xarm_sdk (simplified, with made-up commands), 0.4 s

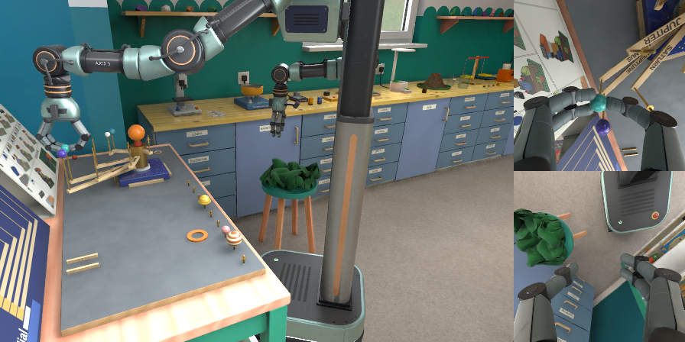R 174 -255 46, 0 -3 -100, 13 99 -3, 60, tips 0 -39 146, 12 38 146, -12 38 146. L 635 419 147, 6 3 -100, -95 -30 -7, 12, tips 0 16 128, 12 -12 130, -12 -14 130. Base. Camera -64 1181 477, 21 -90 -39, -97 -23 1
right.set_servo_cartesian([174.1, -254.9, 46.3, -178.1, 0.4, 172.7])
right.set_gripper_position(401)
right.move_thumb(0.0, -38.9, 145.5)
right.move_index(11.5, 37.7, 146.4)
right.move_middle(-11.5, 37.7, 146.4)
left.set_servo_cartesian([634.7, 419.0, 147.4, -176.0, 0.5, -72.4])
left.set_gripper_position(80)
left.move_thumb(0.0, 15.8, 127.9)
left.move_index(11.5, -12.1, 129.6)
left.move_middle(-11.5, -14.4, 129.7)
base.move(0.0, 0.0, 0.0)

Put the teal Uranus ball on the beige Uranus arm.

right.set_servo_cartesian([174.7, -254.4, 46.3, -178.1, 0.4, 172.7])
right.set_gripper_position(403)
right.move_thumb(0.0, -38.7, 145.6)
right.move_index(11.5, 38.3, 146.5)
right.move_middle(-11.5, 38.3, 146.5)
left.set_servo_cartesian([633.5, 418.7, 140.6, -176.5, 0.2, -72.4])
left.set_gripper_position(94)
left.move_thumb(0.0, 17.5, 128.0)
left.move_index(11.5, -13.6, 129.6)
left.move_middle(-11.5, -15.9, 129.8)
